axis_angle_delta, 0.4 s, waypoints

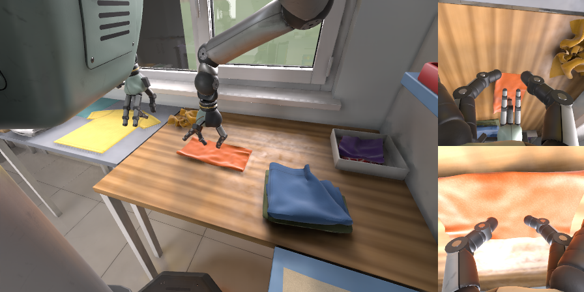R 467 -156 50, 2 1 -100, 34 94 2, 39, tips 0 -29 145, 23 102 129, 0 27 146, -23 101 131. L 523 82 159, 5 -13 -99, 95 -29 8, 28, tips 0 24 145, 23 -103 129, 0 -22 146, -23 -103 129. Base. Camera -160 -244 482, 81 8 -58, 6 -100 -5

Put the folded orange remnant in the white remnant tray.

right position: -0.1 0.4 -3.0; rotation: 0.16 0.02 -0.99 0.8; gripper: 3.9; thumb: 0.0 0.0 0.0; index: 0.0 0.1 0.0; middle: 0.0 0.0 0.0; ring: 0.0 0.3 -0.3
left position: -0.1 0.2 0.0; rotation: 0.82 0.53 0.20 0.2; gripper: 2.8; thumb: 0.0 0.0 0.0; index: 0.0 0.1 0.0; middle: 0.0 0.1 0.0; ring: 0.0 0.1 0.0
base: 0.0 0.0 0.0
